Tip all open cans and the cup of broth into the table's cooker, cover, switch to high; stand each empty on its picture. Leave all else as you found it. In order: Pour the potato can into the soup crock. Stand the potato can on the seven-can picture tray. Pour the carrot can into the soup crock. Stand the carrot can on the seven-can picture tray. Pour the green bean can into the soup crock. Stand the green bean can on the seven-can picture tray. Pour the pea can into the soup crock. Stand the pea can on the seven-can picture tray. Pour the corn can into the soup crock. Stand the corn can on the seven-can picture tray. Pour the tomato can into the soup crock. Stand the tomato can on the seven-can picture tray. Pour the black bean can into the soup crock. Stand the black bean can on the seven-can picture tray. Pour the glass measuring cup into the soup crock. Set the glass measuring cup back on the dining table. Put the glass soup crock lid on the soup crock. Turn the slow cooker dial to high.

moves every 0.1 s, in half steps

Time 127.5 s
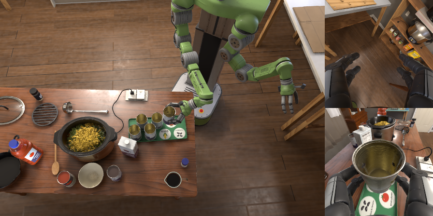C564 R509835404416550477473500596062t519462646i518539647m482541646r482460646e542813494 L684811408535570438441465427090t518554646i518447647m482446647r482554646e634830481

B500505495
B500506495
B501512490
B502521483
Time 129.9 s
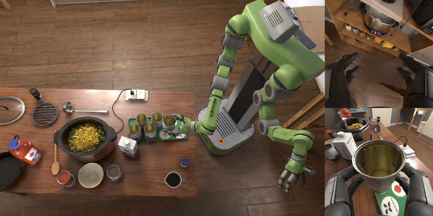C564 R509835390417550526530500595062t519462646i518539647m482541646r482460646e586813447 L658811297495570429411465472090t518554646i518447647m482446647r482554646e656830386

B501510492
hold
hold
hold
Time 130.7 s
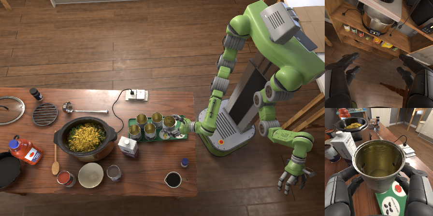C564 R508837390418550527531500595062t519462646i518539647m482541646r482460646e586813445 L657811295494570429410465472090t518554646i518447647m482446647r482554646e655830383

R481584521500502500500
R476600525500504500500
R479606521500504500500
R485596515
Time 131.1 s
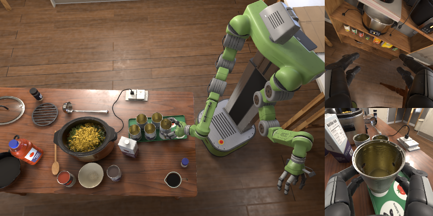C564 R503859394418550530534499594062t519462646i518539647m482541646r482460646e584820447 L656811296494570429410465473090t518554646i518447647m482446647r482554646e655830383

R493576510
R498556506498500500500
R500540504
R502528502
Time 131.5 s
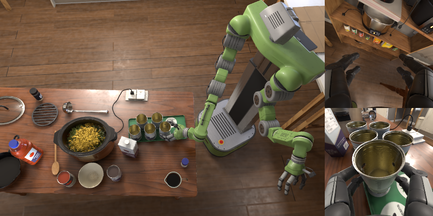C564 R503870395418550530534500594062t519462646i518539647m482541646r482460646e583824446 L657811296494570429410465472090t518554646i518447647m482446647r482554646e655830383

R502518502
R502514502
hold
hold
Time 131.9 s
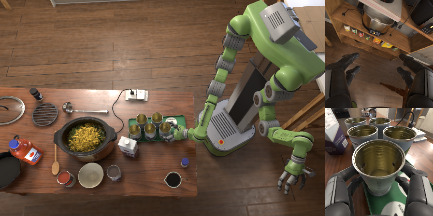C564 R503873395418550529534500594062t519462646i518539647m482541646r482460646e583824446 L657811296494570429410465472090t518554646i518447647m482446647r482554646e655830383

hold
hold
Rt500514498i500479496m500479497r500520497
Rt500505500i500493500m500493500r500507500
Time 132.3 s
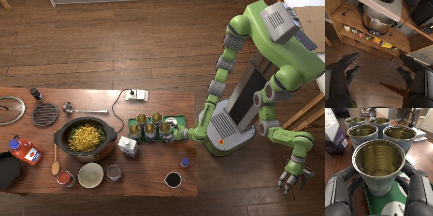C564 R503873395418550529534500594062t519462646i518539647m482542646r482460646e583824446 L657811296494570429410465472090t518554646i518447647m482446647r482554646e655830383

Rt500499500i500501500m500501500r500499500
Rt500499500i500501500m500501500r500499500
Rt500499500i500501500m500501500r500498500
Rt500498500i500501500m500502500r500498500
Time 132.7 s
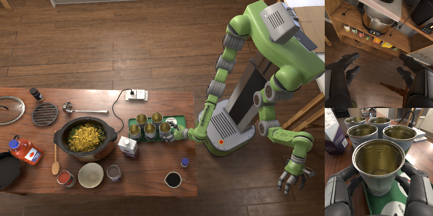C564 R503873395418550529534500594067t519459646i518542647m482544646r482457647e583825446 L657811296495570429410465472090t518554646i518447647m482446647r482554646e655830383

R500500502t500494500i500505500m500505500r500495500
Rt500487500i500512500m500510500r500490500
Rm500509500
Rt499494500i500507499m500505500r500494500
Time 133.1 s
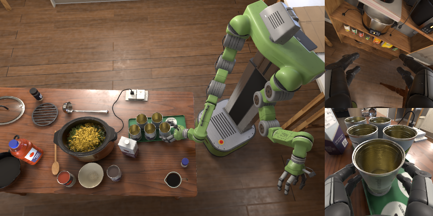C564 R503873394418550529534500594090t519447647i518553647m482553647r482448647e583824446 L657811296495570429410465472090t518554646i518447647m482446647r482554646e655830383

hold
hold
hold
hold
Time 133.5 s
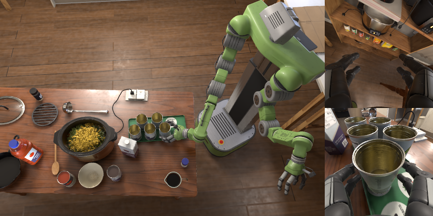C564 R503873394418550529534500594091t518447647i518554646m482553647r482447647e583824446 L657811296494570429410465472090t518554646i518447647m482446647r482554646e655830383

R504496502
R510488501
R518476497
R535456490
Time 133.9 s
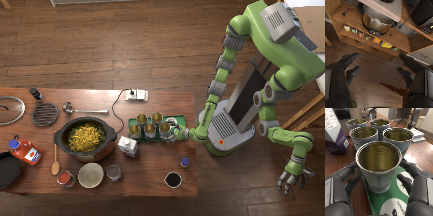C564 R505870394418550529534500594091t518447647i518554646m482553647r482447647e584824446 L657811296495570429410465472090t518554646i518447647m482446647r482554646e655830383

R551436485
R567416480
R565404486500502498500
R517410519497508492500
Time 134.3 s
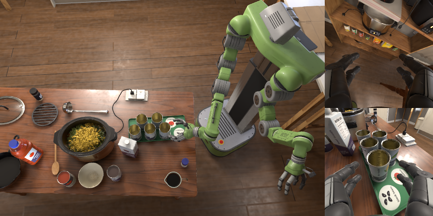C564 R516855390419550529533500594091t518447647i518554646m482553647r482447647e590820446 L657811296495570429410465472090t518554646i518447647m482446647r482554646e655830383

R458422558495514484500
R421438581493516478500
R408446586490518475500
R406452586488520473500
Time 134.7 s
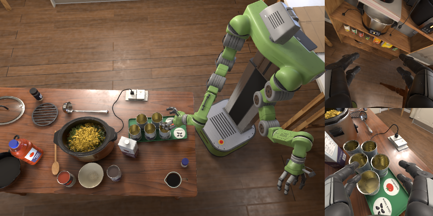C564 R502841406432565533544500590091t518447647i518554646m482553647r482447647e582815452 L656811296494570429410465473090t518554646i518447647m482446647r482554646e655830383

R407454582486522473500
R409456582486522473500
R407456584486520475500
R406458586483520477500
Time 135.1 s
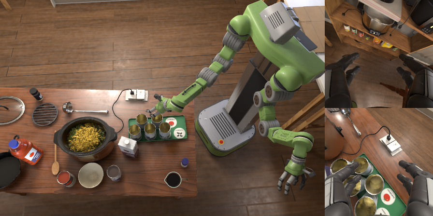C564 R483833423450580535557500582091t518447647i518554646m482553647r482447647e567805455 L657811295494570429410465472090t518554646i518447647m482446647r482554646e655830383

R406458586485520479500
R409458584487516485500
R415460579491514491500
R432466566496510498500
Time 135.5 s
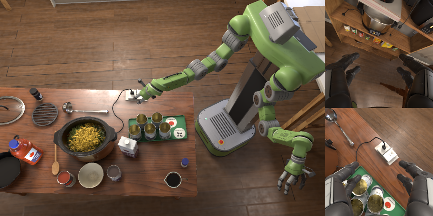C564 R465825440463587533566500575091t518447647i518554646m482553647r482447647e551794461 L656811296494570429410465473090t518554646i518447647m482446647r482554646e655830383

R451472549498506500500
R474484526
R491492513
hold
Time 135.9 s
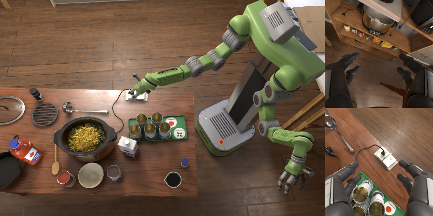C564 R460823444464587533567500574091t518447647i518554646m482553647r482447647e546790463 L657811296494570429410465472090t518554646i518447647m482446647r482554646e656830383

hold
hold
B500496501
B501489502
